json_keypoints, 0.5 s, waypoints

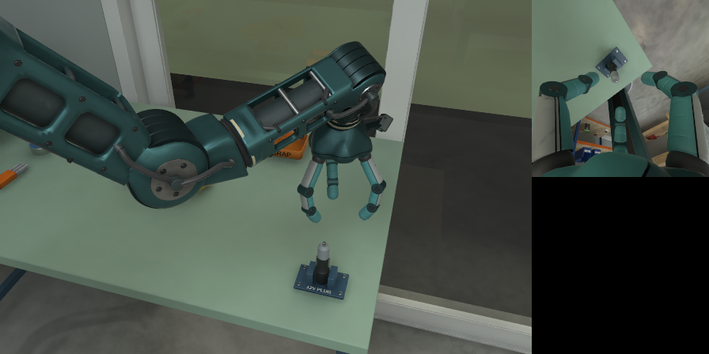R 480 -278 172, -19 -9 -98, -87 -44 21, 71, tips 0 -44 153, 38 22 153, -38 22 153. Base. Camera -105 -427 708, 71 33 -62, 41 -91 -3
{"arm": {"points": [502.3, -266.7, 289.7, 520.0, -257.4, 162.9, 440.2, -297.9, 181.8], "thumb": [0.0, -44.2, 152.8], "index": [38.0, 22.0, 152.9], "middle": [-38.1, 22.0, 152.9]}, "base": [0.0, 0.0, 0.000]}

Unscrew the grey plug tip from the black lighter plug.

{"arm": {"points": [472.8, -260.8, 242.3, 483.2, -255.9, 120.2, 437.9, -278.3, 126.1], "thumb": [0.0, -21.0, 148.9], "index": [14.3, 7.8, 147.0], "middle": [-14.3, 8.3, 147.0]}}
